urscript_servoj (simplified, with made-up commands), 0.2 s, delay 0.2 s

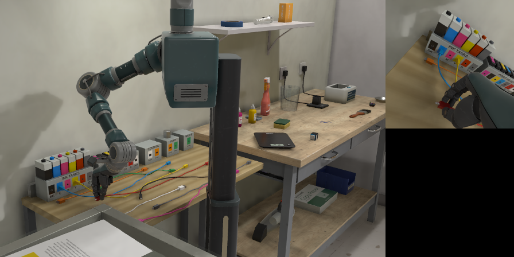R joints 65 15 -130 111 -143 101 -3, 333 -64 47, 10 2 -99, 54 -84 3, 5, tips 14 35 124, 24 55 126, 6 56 125, -10 40 59, -21 40 54. Torso joints 901. Base. Camera 174 1429 746, -11 -95 -29, -99 11 2
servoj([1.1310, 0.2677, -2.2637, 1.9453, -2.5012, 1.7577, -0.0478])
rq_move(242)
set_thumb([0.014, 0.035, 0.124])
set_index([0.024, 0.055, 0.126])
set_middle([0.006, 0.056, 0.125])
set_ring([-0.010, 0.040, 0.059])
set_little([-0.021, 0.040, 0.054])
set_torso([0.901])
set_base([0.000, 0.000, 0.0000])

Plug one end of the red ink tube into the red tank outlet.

servoj([1.1321, 0.3447, -2.0600, 1.8430, -2.2185, 1.8145, 0.1150])
rq_move(255)
set_thumb([0.017, 0.058, 0.116])
set_index([0.021, 0.044, 0.122])
set_middle([0.006, 0.045, 0.120])
set_ring([-0.011, 0.041, 0.056])
set_little([-0.021, 0.041, 0.052])
set_base([0.000, 0.000, 0.0003])
